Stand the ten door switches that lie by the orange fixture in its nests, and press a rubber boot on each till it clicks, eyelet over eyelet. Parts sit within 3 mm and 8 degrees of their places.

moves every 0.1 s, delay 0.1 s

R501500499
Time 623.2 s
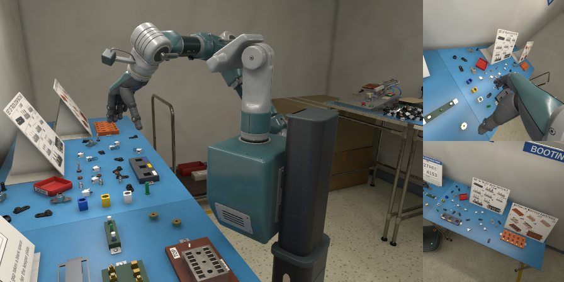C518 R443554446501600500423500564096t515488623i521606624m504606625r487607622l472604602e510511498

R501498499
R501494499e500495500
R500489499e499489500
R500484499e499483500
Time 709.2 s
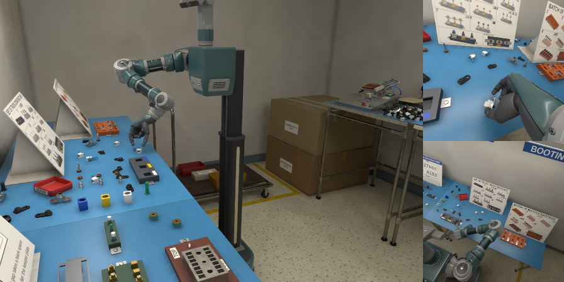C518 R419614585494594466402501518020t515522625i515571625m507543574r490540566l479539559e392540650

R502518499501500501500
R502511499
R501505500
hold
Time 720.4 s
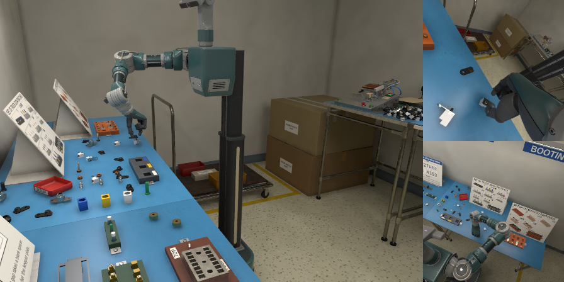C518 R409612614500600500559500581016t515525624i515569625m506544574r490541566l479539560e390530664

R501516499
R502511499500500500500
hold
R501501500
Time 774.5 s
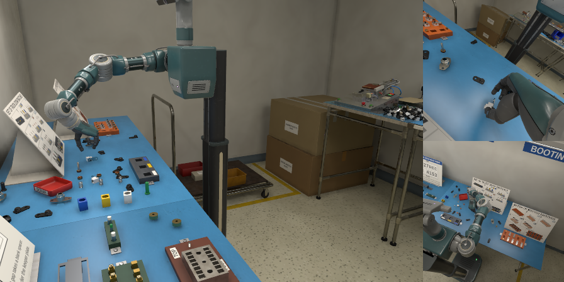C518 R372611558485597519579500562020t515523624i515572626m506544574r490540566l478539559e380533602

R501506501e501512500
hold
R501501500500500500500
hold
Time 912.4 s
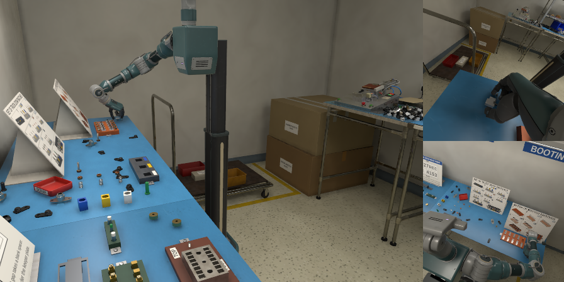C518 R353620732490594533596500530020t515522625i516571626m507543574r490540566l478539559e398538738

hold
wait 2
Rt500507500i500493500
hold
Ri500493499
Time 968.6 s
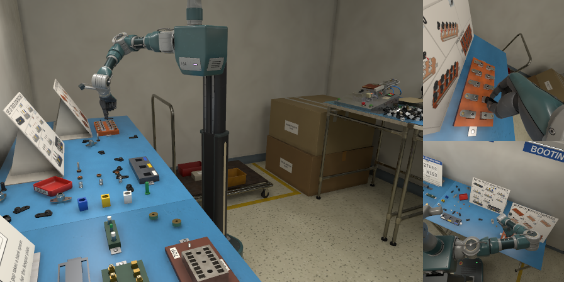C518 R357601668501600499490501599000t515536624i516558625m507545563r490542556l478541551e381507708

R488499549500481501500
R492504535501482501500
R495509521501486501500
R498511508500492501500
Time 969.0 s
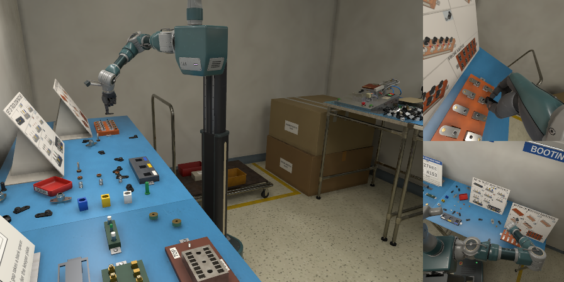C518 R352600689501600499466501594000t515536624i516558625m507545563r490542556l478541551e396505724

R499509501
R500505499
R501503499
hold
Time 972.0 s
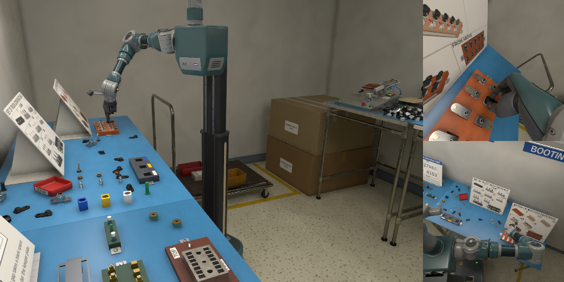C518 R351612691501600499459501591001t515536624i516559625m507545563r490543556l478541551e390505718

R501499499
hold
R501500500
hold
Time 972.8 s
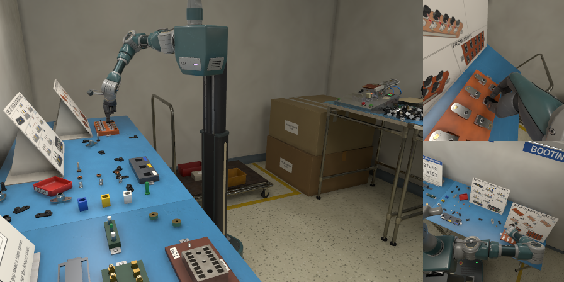C518 R351612691501600499459501591001t515536624i516559625m507545563r490543556l478541551e390505718

Rt502510497i501491497
Rt501504499i501496499
Rt500499500i500501500
Rt500499500i500501500
Rt500498500i500501500
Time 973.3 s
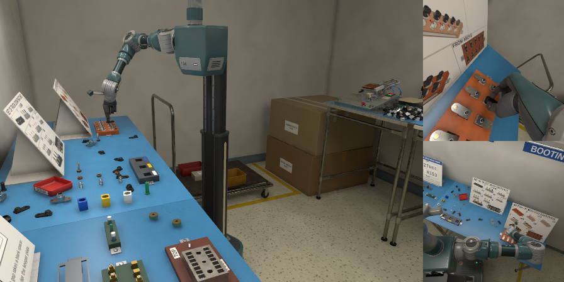C518 R351612691501600499459501591003t515534625i516560626m507545563r490543556l478541551e390505718

Rt500498500i500502500
Rt500495500i499504500m500500501
Rt500491500i499509500m500501503r500498504l501498503
Rt500493500i499506500m500499506r500499504l501498506
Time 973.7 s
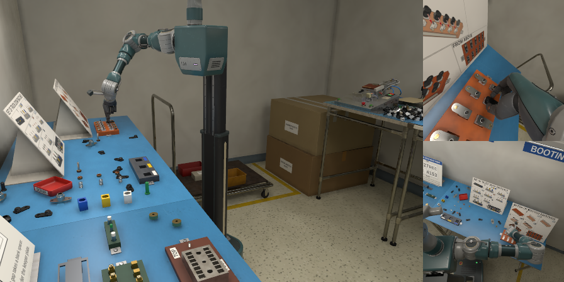C518 R351612691501600499459501591009t515531625i515564626m507545564r490543556l478541551e390505718

Rm500499504r500498507
Rm500499506l500500502
Rm500499505r500499504l500500502
hold
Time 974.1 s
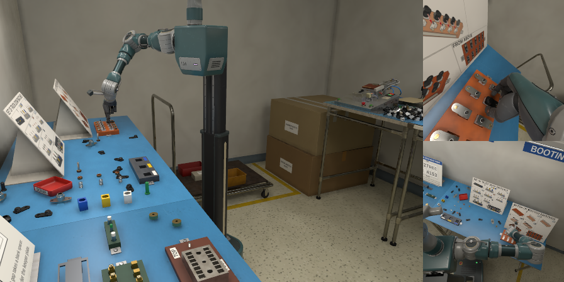C518 R351612691501600499459501591016t515525625i515569626m507544570r490540564l479539557e390505718

R502491500m500500502r500500502l500500502
R503481499501500501500m500500502l500500502
R506479487501505501500
R509483470500510500500
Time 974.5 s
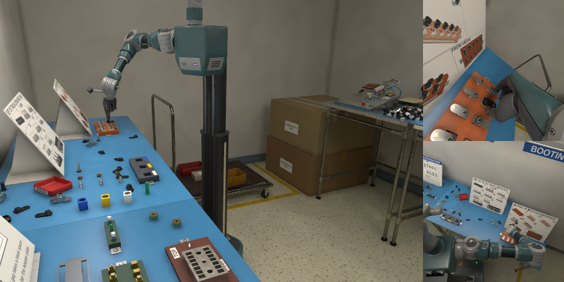C518 R352607691500600500460500592016t515525625i515569626m507543574r490540566l478539559e392504720

R511488452500515500500
R513491442500519500500
R515494438500520499500
R515495438500521499500
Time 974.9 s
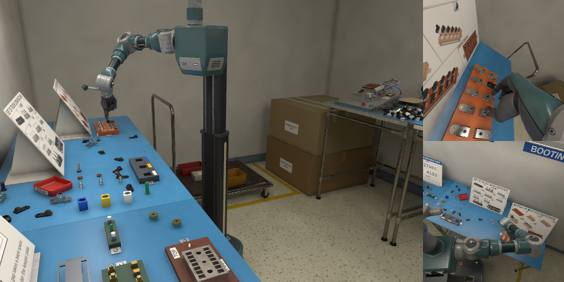C518 R356603671500600500482500598016t515525625i515569626m507543574r490540566l478539560e383507711

R515497438500521500500
R516498439500521500500e473507446
R516500440500521499500e478507446
R515500439500521500500
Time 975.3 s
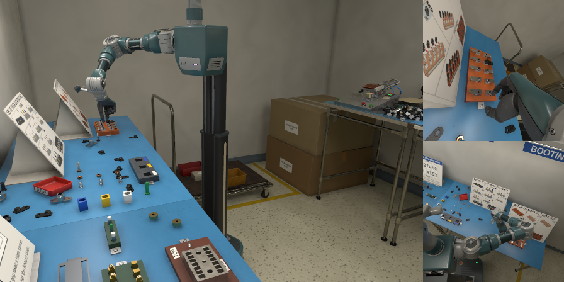C518 R363602645500600501512500599016t515525625i515569626m507543574r490540566l478539560e370511690

R516503440500521500500
R516504440499520500500
R516506440499520500500
R516507440499521500500
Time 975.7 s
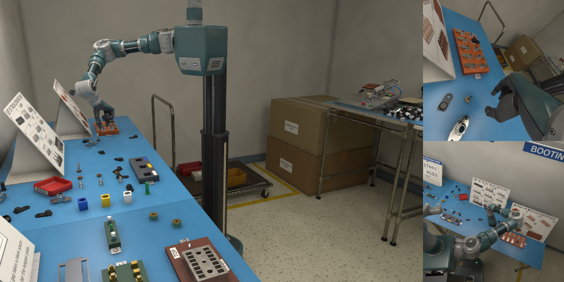C518 R369603619500600501541499591016t515525625i515569626m507543574r490540566l478539560e365516667

R515509440499521500500
R515510441499520500500
R514511446500518500500
R512511453500516500500e510511459
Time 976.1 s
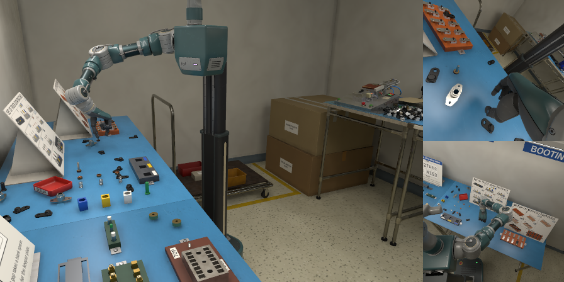C518 R375607594500600501566499575016t515525625i515569626m507543574r490540566l478539560e366523647

R510510464499512500500e509508469
R507509475499508501500e508509479
R504509487499505501500
R502508496499502500500
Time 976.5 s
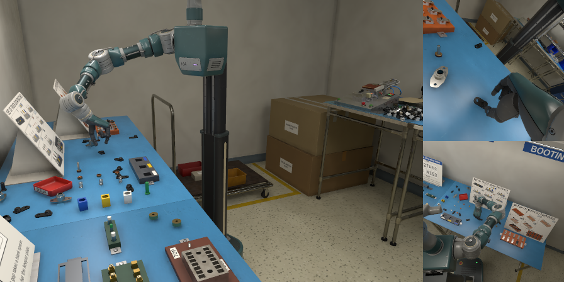C518 R378612580500600501578499563016t515525625i515569626m507543574r490540566l478539560e370527633

R501506500
hold
R502500500
hold
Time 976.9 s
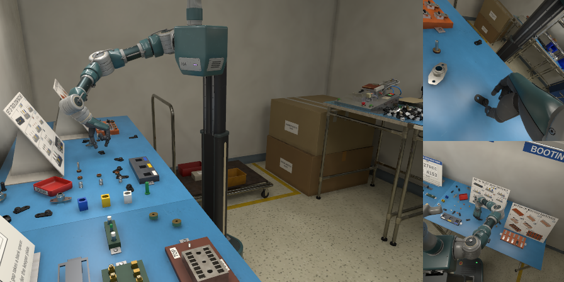C518 R378614579501600500578499562016t515525625i515569626m507543574r490540566l478539560e371529631

hold
R501500501
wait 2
R502508501t500503499i500497499
R502516502500499501500t500507499i501493499m499500499r500500499l501500499
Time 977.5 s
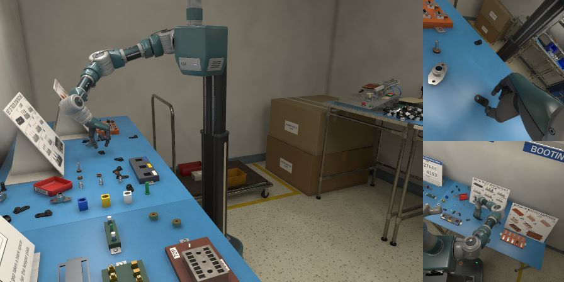C518 R378615580500600500578500562016t515525625i515569626m507543574r490540566l478539560e371529632

R502516502t500503500i500498500m499500500r500501500l501500500
R501510501t500505499i500496499m500500499r500500499l501500499
R501504500t500498500i500502500m500501501r500500501l500500501
hold
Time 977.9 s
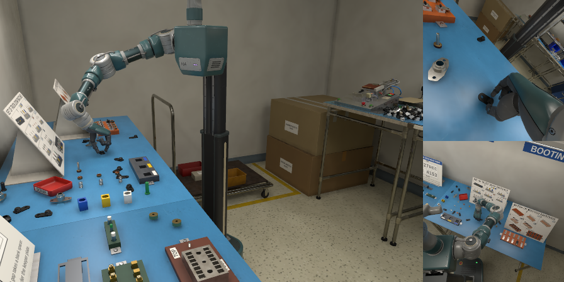C518 R378621580500600500578500563008t515530624i515564625m506543574r490540565l479539559e372532630

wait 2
Rt500502500i499499500
Rt500504500i500497500
hold
Rt500503500i500497500
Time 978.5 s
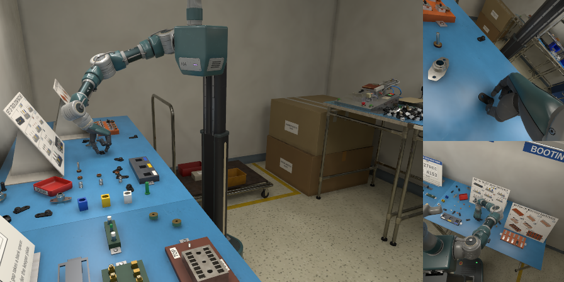C518 R378621580500600500578500563010t515530624i515565625m506544575r490540567l479539560e373532630

Rt500503500i500497500
Ri500497500
Rt500503500i500496500
Rt500503500
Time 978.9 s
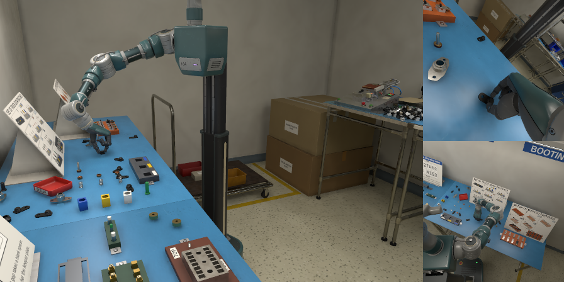C518 R378621580500600500578500563005t515533624i516562625m506544575r490540567l479539560e373532630

Rt500503500i500500501
Rt500502499i500497499m500500499r500500499l500500499
Rt500506498i501493497m500500497r500500497l500500498
Rt501509497i502489496l501500497
R502498500t501510497m500500497r500500497
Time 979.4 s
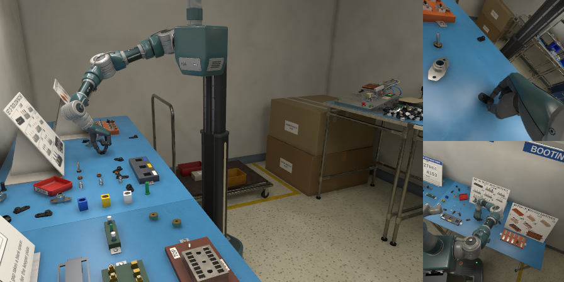C518 R378620580500600500578500563002t515535624i516559625m506544574r490540565l478539559e373532630

R502488500m500500497r500500497l501501497
R502477501499498500500t501510497m500500497r500500497
R500474505499490500500m500500497r500500497l500500498
R499478510500481500500m500500497r500500497l500500498
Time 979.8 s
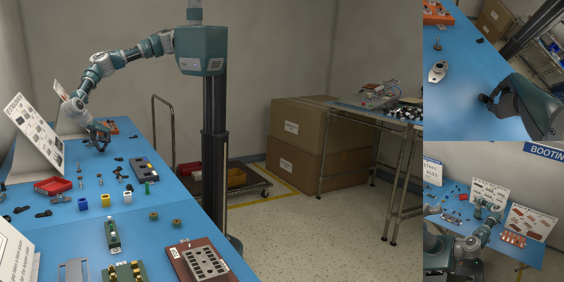C518 R379616580500600500577500564000t515536624i516558625m506544570r490540561l479540555e371530632

R497481514500473500500
R496482519501467500500m500500497r500501497l500501498
R494483525501465501500
R492484531500465501500m500500497l500501498
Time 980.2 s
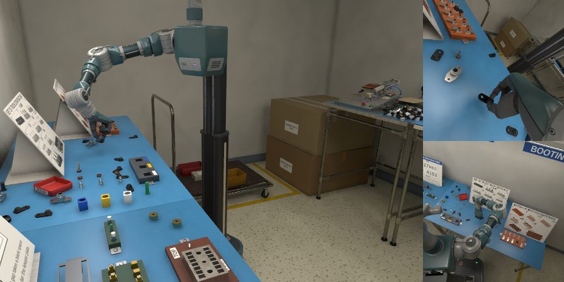C518 R377608586500600499549501587000t515536624i516558625m506545566r490540558l479540553e369524634

R489486542500467500500
R486488551501469500500m500501498r499501499l500501499e491480541
R484490555501473501500
R484493556500478501500
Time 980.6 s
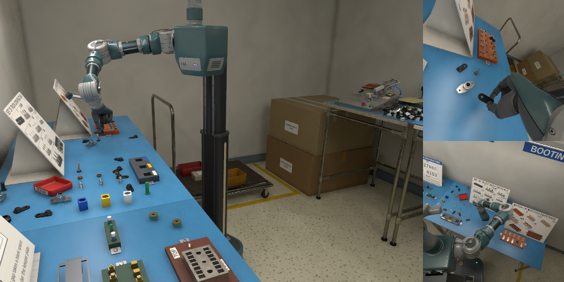C518 R372602602500600499503501600000t515536624i516558625m506545563r490541557l478542551e365516648

R484496557501484500500r500502499
R484498558501487500500
R484499558500489501500
R484500558500491501500
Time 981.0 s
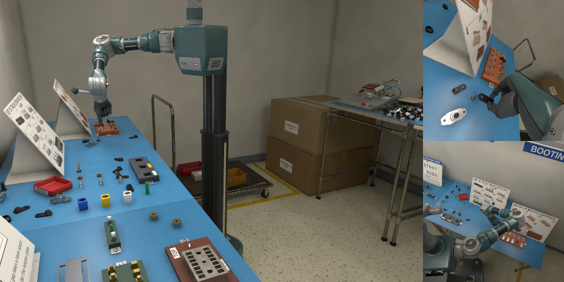C518 R364600626500600499476501597001t515536624i516558625m506546563r490543556l478542551e365511671

R484501558501493501500
R484502556501493500500
R486503551500494500500
R488503544500496501500
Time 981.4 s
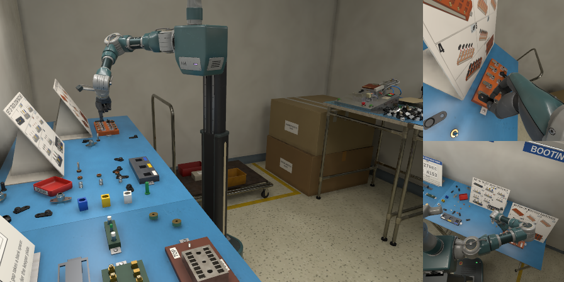C518 R356600651500600500464501593001t515536624i516558625m506546563r490543556l478542551e373508696

R491504533500497501500
R494505523
R497506512
R500507504
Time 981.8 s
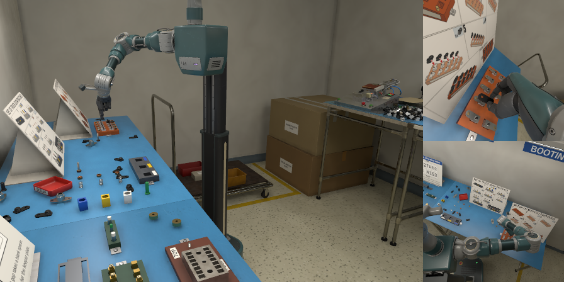C518 R352602666500600499460501592001t515536624i516558625m506546563r490543556l478542551e381507708

R501505499
R501502499
hold
R502500500500499500500
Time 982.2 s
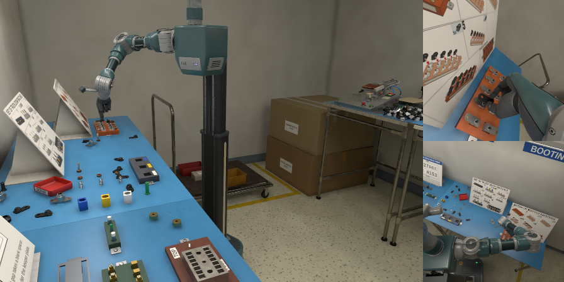C518 R351605666500600499460501592001t515536624i516558625m506546563r490543556l478542551e380508707

hold
hold
hold
R501501499t502509497
R501504499501500500500
